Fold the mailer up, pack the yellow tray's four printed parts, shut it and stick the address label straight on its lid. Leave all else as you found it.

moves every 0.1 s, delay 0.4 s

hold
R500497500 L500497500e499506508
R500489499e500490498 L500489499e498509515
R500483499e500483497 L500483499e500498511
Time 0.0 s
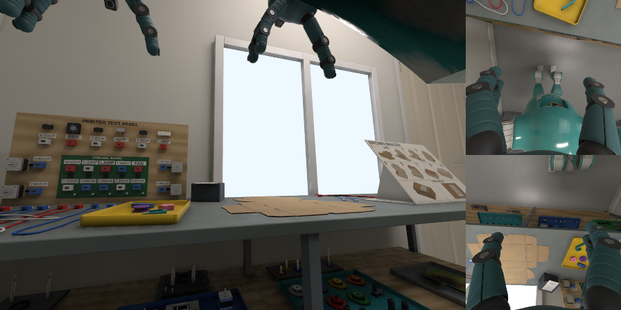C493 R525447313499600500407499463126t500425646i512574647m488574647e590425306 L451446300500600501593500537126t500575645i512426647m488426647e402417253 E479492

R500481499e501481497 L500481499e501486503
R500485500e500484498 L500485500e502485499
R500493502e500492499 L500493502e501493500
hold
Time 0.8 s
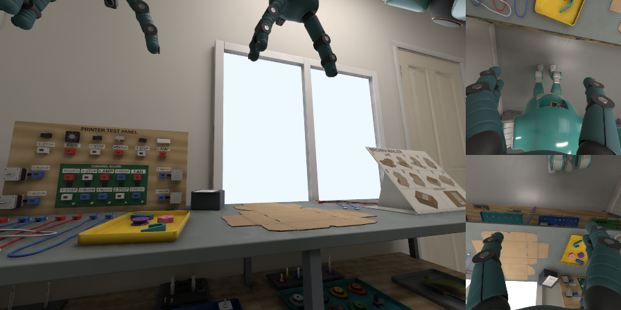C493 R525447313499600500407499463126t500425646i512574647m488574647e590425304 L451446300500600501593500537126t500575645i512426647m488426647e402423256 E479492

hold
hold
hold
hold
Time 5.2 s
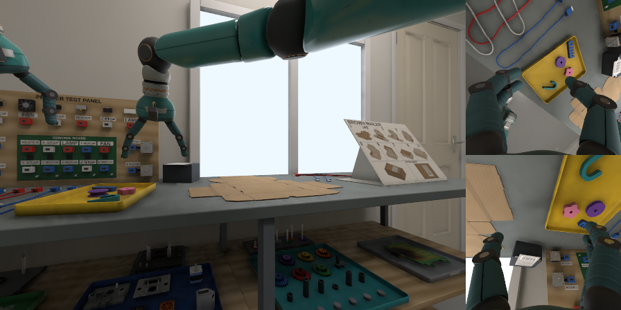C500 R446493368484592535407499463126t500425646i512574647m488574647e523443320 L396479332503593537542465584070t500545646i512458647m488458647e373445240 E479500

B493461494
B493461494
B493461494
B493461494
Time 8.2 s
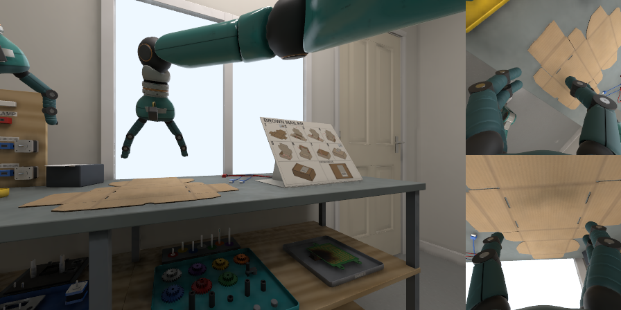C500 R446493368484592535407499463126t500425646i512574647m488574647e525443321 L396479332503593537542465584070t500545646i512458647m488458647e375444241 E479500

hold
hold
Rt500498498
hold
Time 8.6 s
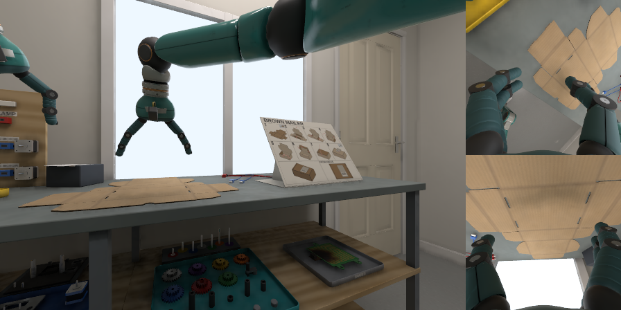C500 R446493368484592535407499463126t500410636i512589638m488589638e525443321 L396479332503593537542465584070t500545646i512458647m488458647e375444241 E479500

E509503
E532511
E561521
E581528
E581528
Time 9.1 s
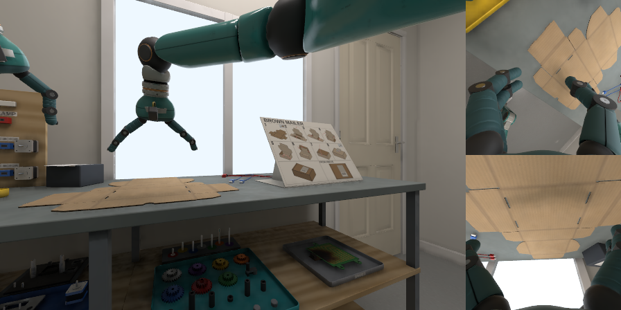C500 R446493368484592535407499463126t500399626i512601630m488601630e525443321 L396479332503593537542465584070t500545646i512458647m488458647e375444241 E479500

E558520
hold
hold
hold
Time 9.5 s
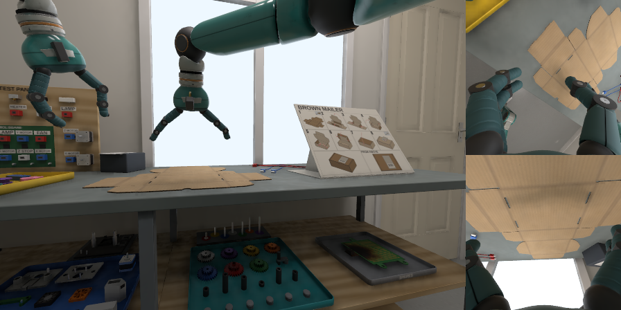C504 R476491376492592538402499482126t500399626i512601630m488601630e544441313 L420478351510593536558465574070t500545646i512458647m488458647e381443266 E490504

hold
hold
hold
R500512505
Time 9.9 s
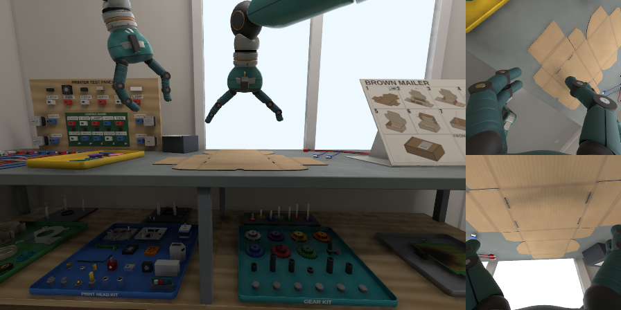C508 R507489378500592539400499502126t500399626i512601630m488601630e561439303 L446476364517593533571465561070t500545646i512458647m488458647e392441288 E502508

R500525511
R500536516
R501539519
R500539518
R500535515
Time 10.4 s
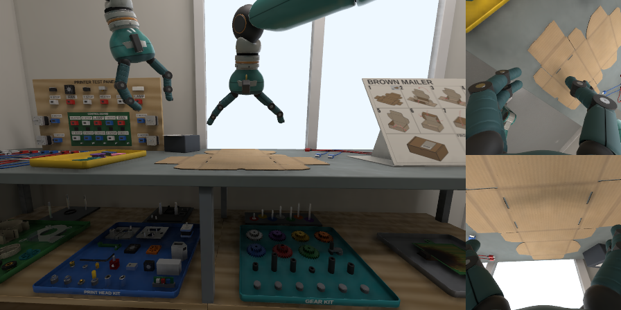C508 R507492379500592539400499503126t500399626i512601630m488601630e561440303 L447476364517593533572465560070t500545646i512458647m488458647e392441289 E502508

R500531509
R500526504e498513500
R500520501e499507500
R500515500
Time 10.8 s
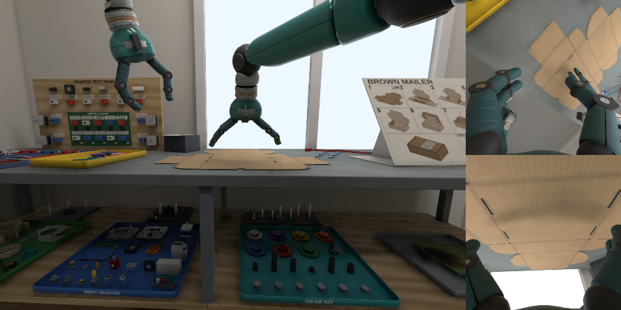C508 R507509387500592538400499503126t500399626i512601630m488601630e555451306 L447476364517593533572465561070t500545646i512458647m488458647e392441289 E502508

R500509500
R500508500500500499500
hold
Rt500499500
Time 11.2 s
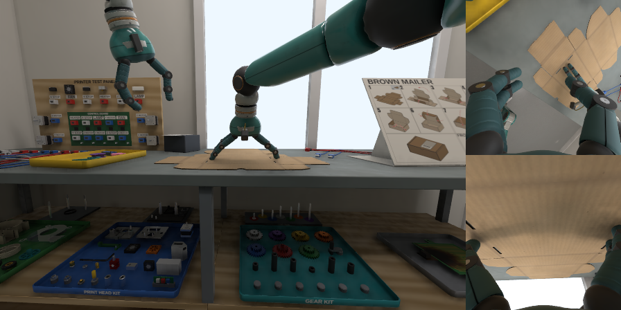C508 R508519389499592539400498503126t500399626i512602629m488601630e553458306 L447476364517593533571465560070t500545646i512458647m488458647e392441289 E502508

L500501501499499499500
R499509499 L498502503497494495500
R499510498i500501499 L496504505495488491500
R497510491 L494505506492483487500
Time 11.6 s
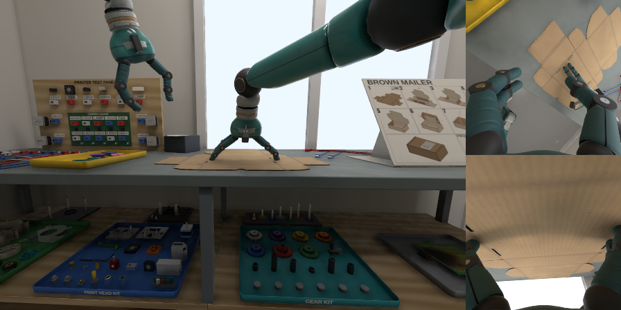C508 R508519389498592540400497503126t500399626i512602629m488601630e554458307 L447476364517593533572465560070t500545646i512458647m488458647e392441289 E502508

R495510481 L493506507490480485500
R492510472499499498500 L493507507490479484500
R491510467t500501501 L493507506490478484500
R491510464t500502501e512490499 L493507506490478483500
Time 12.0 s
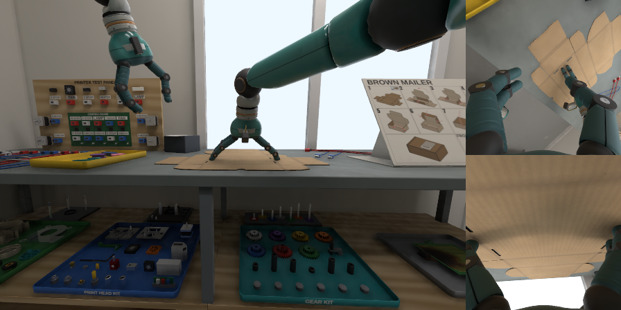C508 R507519389498592540400496503126t500397625i512602629m488601630e554458307 L446477365522593531560462571070t500545646i512458647m488458647e391442289 E502508

R491510464499499498500e510489498 L493507507490478483500
R491510464i500499501 L493507507490478484500
R491510464498499498500t500502501 L493507506490478484500
R491510464 L493507506490479483500
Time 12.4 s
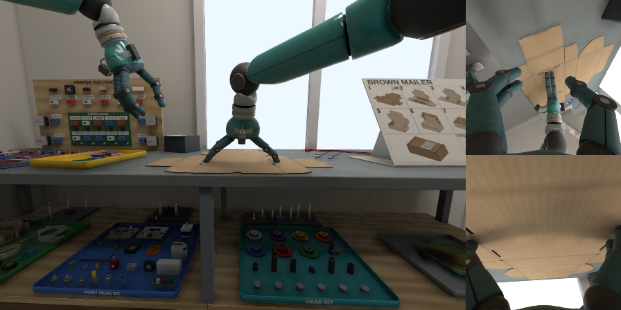C508 R504519378498592540400496502126t500397625i512603628m488601630e561455306 L443480368536590526524464590070t500545646i512458647m488458647e390445289 E502508

R491510465499499499500i500497503 L493507506490479483500
R491510466499498499500i500496503 L493508506490478483500
R492510466i500495504e499495499 L494507506490478484500
R494510471 L495507507488479484500e494504494
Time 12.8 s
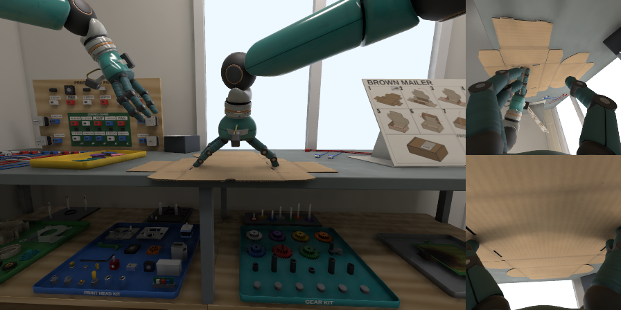C508 R500520364498592540400497501126t500398625i512605626m488601630e565450305 L441483370549583528485477596070t500545646i512458647m488458647e386449286 E502508

R496510477i500494505 L498506507487480484500
R498510486 L500505509485481484500
R499508494t500501501i500493505 L501507510483482485500
R501498501 L503506511483482485500
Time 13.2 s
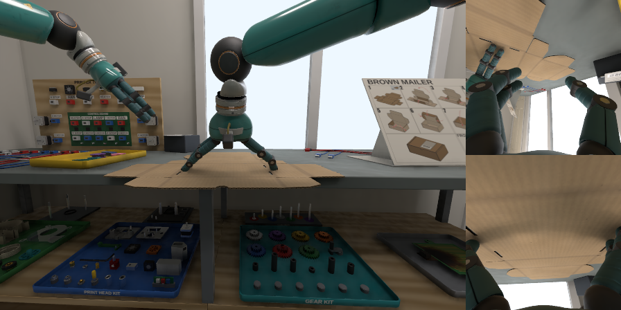C508 R497519351497592540400497500126t500398625i512605626m488601630e567446305 L438485373559574533451499587070t500545646i512458647m488458647e382452283 E502508

R503487503498499499500i500493505 L504505511483482485500
R501486490495500498500 L503505510483483485500
R496490473491500499500t500499500i500501500 L503505510483483485500
R494496468490500499500i500503498 L503505510483482485500
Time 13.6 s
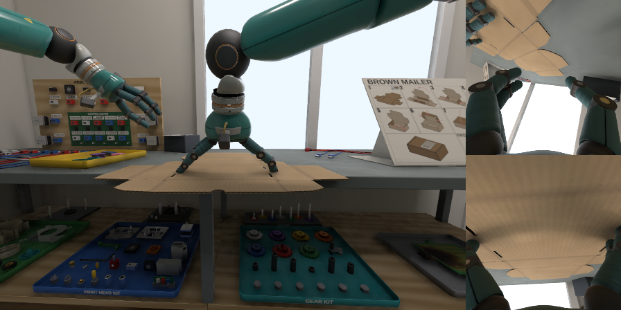C508 R495519347497592539400497500126t500398625i512604627m488601630e566445304 L438487376566567535432531566070t500545646i512458647m488458647e382454284 E502508

R496498474492500499500t500499499i500504497e497495499 L503505510483482484500
R497500485495500500500 L504505509483483485500
R499500495498500500500 L504506509483483486500
L505511510486485488500
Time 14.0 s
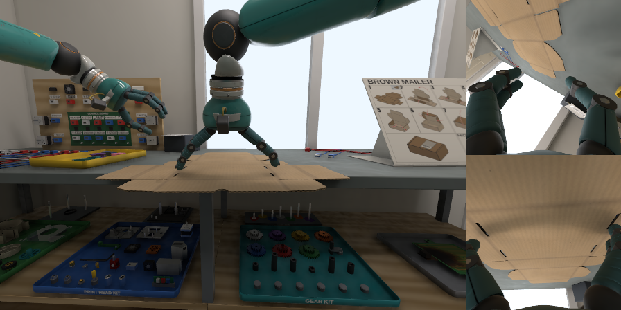C508 R495514340498595530400498500126t500398626i512599631m488601630e567443303 L440489381571560537429561536070t500545646i512458647m488458647e384456286 E502508

L506518511489488490500
L507522509493494494500
L507521507498498498500
L504513504
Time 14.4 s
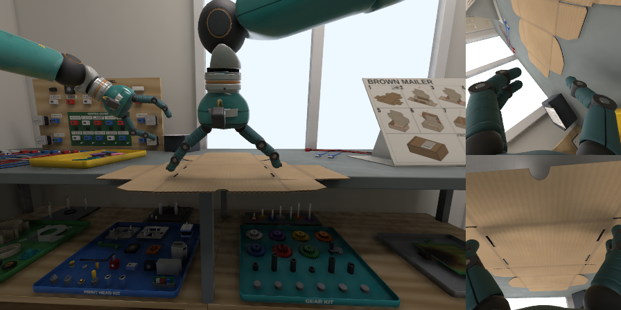C508 R494514334499597524400499500126t500398625i512601629m488601630e566442303 L442492385573554542441581500070t500545646i512458647m488458647e385458287 E502508

hold
L499500500500500500500
hold
hold
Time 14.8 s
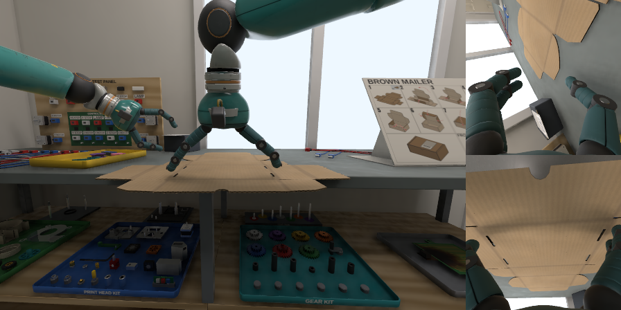C508 R494514334499597524400499500126t500398625i512601629m488601630e566442303 L445500389574552543447584489070t500545646i512458647m488458647e388463290 E502508

R500508500 L504507499
R501515501 L507514499
R501514501 L508516500
R500508500 L506512500
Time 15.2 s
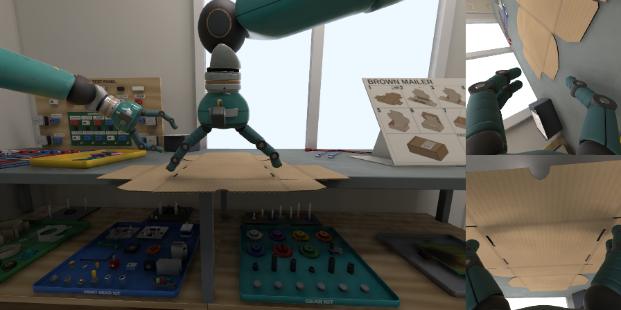C508 R494514334499597524400499500126t500398625i512601629m488601630e566442303 L444500389574552544447584489070t500545646i512458647m488458647e388464291 E502508

R500506499 L503507500
R500506500 L503503500
L512501500
R500502500i500501499 L523500500
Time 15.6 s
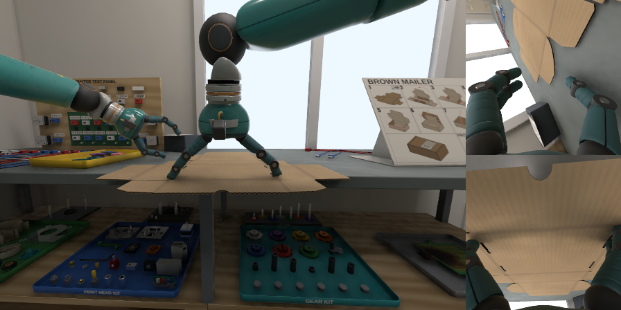C508 R494519335499597524400499500126t500398625i512602629m488601630e566445304 L447506389574552544447584489070t500545646i512458647m488458647e389466291 E502508

L530500500
L531500501
L530500500
Ri500502499 L529501500
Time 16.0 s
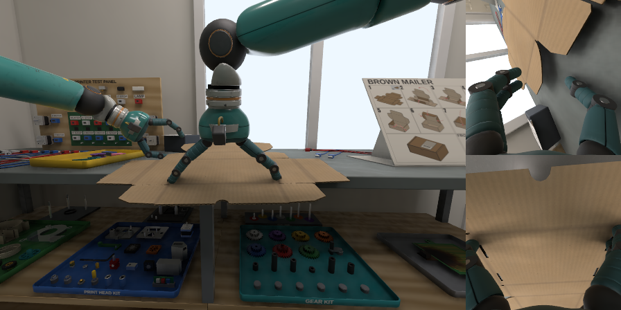C508 R494520335499597524400499500126t500398625i512602629m488601630e566446304 L451507389574552544447584489069t500544646i512458647m488458647e389466292 E502508

L527500500
R501499501 L522500500
R502491502m500502499 L512500500
R505484504501500500500i500499500
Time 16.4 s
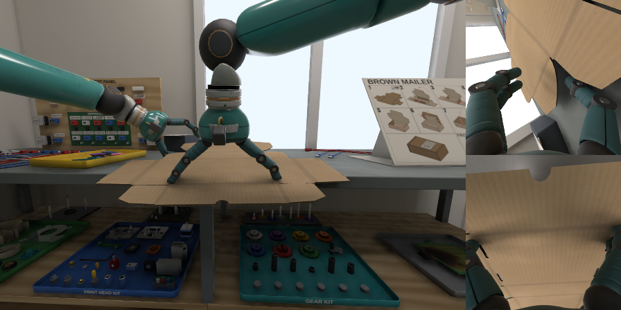C508 R494521335499597524400499500126t500398625i512602629m488601630e566446304 L464507389574552544447584489069t500544646i512458647m488458647e393466295 E502508

R515485512504500500500i500499501
R525491520506500500500e521494495
R530494524506500501500i500499500m500499500e524495494
R531495525506500501500
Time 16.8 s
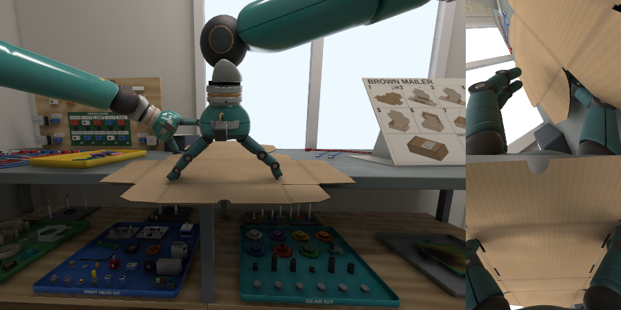C508 R495518335499597524400499500126t500398625i512604628m488602628e567445304 L472507389574552544447584489070t500544646i512458647m488458647e397465297 E502508

R531495525507500500500
R530497523507501500500
R521507516505501500500
R512517509503500500500
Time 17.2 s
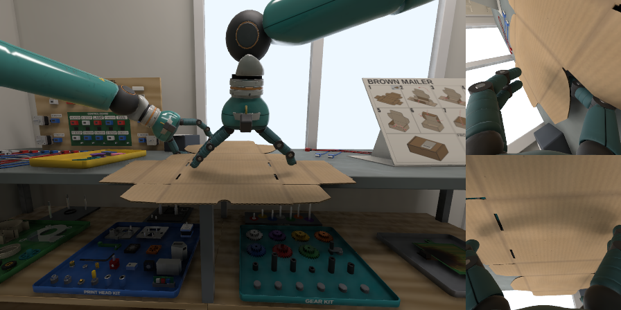C508 R506514344498595532400498499126t500398625i512602629m488602629e575442302 L472507389574552544447584489070t500544646i512458647m488458647e397465297 E502508

R505520504
R501516502 Lt500500499
R501512500i500502499
Ri500502499
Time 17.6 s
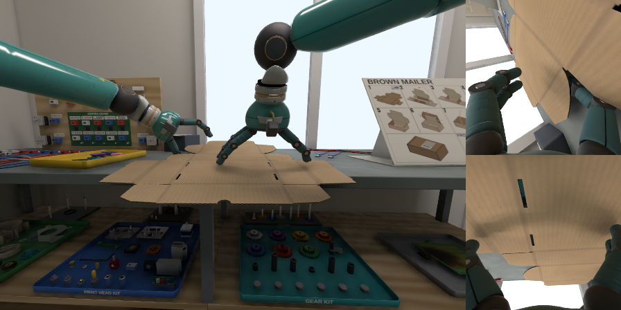C508 R516515352498592540400498500126t500398625i512600630m488600630e584443300 L472507389574552544447584489070t500544646i512458647m488458647e397465297 E502508

Lt500499500
hold
L500500501
Ri500497502
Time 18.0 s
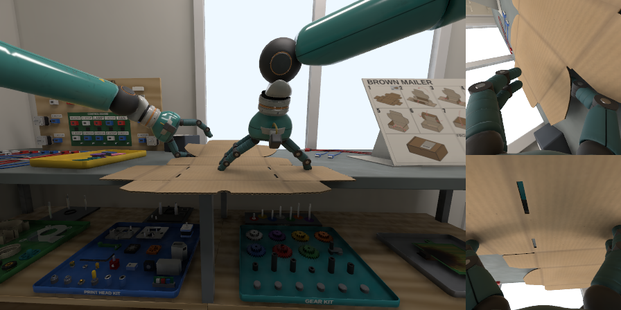C508 R517519354496591541400496500126t500398625i512603628m488600630e585447300 L472507389574551544447584489070t500545645i512458647m488458647e397465297 E502508

R500508499 L505500499502503498500t500499501
R500509499i500496503e497500501 L513500495507507495500
R500510499 L518497490511512495500
R500511499t500501501i500497502 L519492486515515496500
Ri500497502 L516488484518517499500t500495501
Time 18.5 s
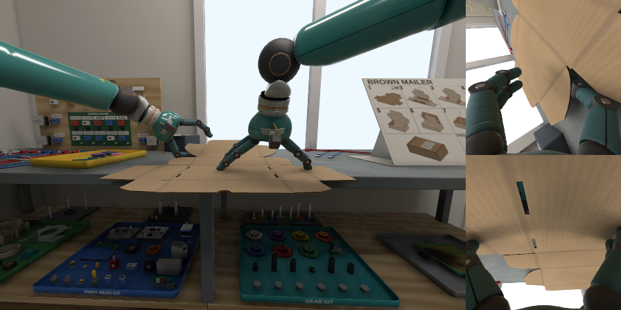C508 R517519354497591541400497500126t500398625i512604627m488600630e585447300 L472507389574551544448585490070t500545645i512458647m488458647e397465297 E502508

R499512499 L510487482518518502500
Ri500497502 L506488480518518504500t500490501
R500512499t500502501 L503489480519518504500t500489500
L501492479520517505500t500489500e493500495
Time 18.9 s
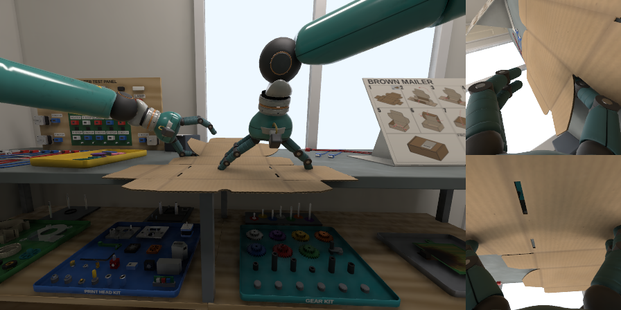C508 R518519354497591541400496501126t500397625i512603628m488600630e585445300 L477504385583540538452586515076t500550645i512458647m488458647e396472297 E502508

L500496478520516505500e491500493
Rt500502502 L500498477520516504500
L499501476521516504500
L498502476521516505500t500495499
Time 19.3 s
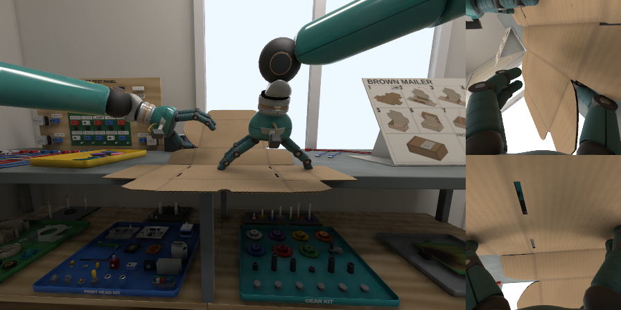C508 R517519354497591541400496500126t500397625i512603628m488600630e585446300 L478499377589537526454574550071t500546646i512458647m488458647e394475295 E502508

Rt500503502 L497505477521515505500
Ri500497502 L497507479520515505500t500497499
Rt500504502 L497508480519514505500
L498509489512506506500t500499500
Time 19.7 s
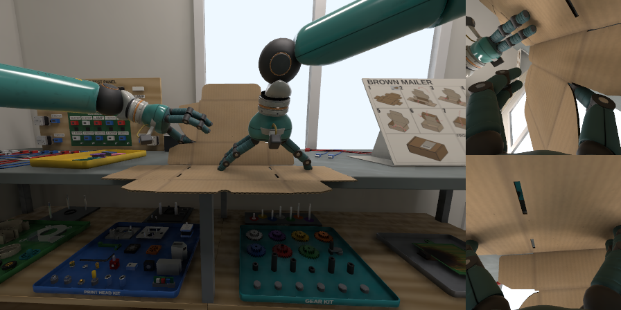C508 R517519354497591541400496500126t500397625i512603628m488600630e585446300 L477499367591537517465550579067t500542646i512458647m488458647e390476292 E502508

L500512505502493509500
L498514516496485510500t500499500
Rt500503502i500496503 L492516517494483508500
L485516515494483506500
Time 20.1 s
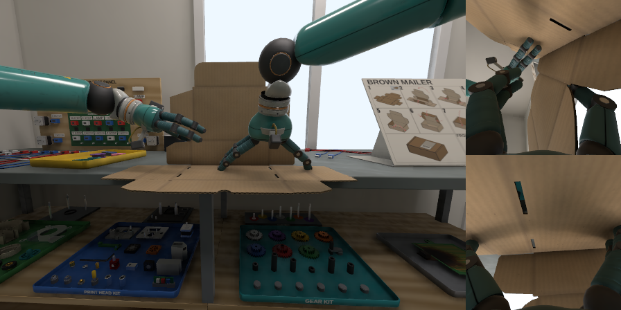C508 R517519354497591541400496500126t500398625i512603628m488600630e585446300 L475500359591540511479522595067t500542645i512458647m488458647e386478288 E502508

L481516514495484505500t500500501
L480515513495486504500t500501501
Ri500495503 L481515512495487504500
L485507505497490504500t500501500
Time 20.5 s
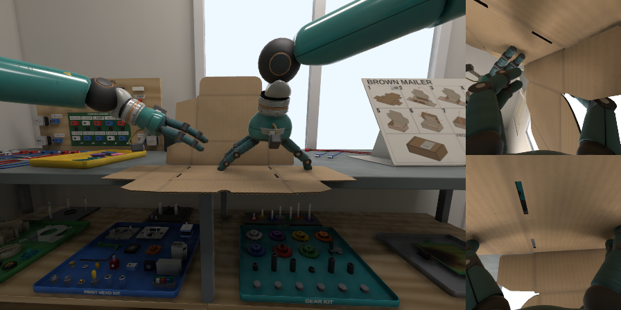C508 R517519354497591541400497500126t500398625i512603628m488600630e585446300 L473506365582551526458522588067t500542645i512458647m488458647e385473288 E502508

L490495492501495505500
Ri500495503 L496487483503501506500t500501499
L501484481505504507500t500501499
Ri500496503 L506485481506507508500
